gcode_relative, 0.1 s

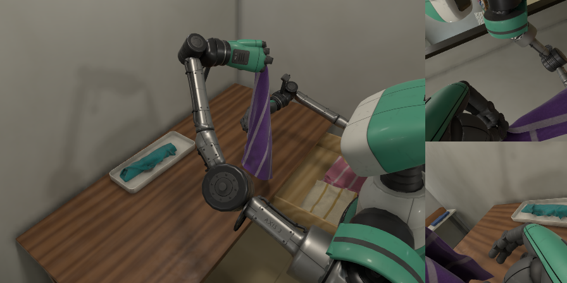R 519 -240 1011, -35 87 -34, 93 37 -1, 32, tips 15 23 124, 23 71 125, 7 71 125, -10 40 66, -22 39 60. L 459 -151 1317, 8 -94 -33, 100 8 1, 0, tips 15 -42 124, 23 -47 125, 6 -44 124, -10 -43 56, -22 -42 51. Base. Camera 80 603 1708, 47 -63 -62, -82 -57 -4

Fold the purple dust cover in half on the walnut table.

T1 G91 G1 X-1.2 Y4.3 Z-2.1 A0.0 B0.0 C0.0 S32.1
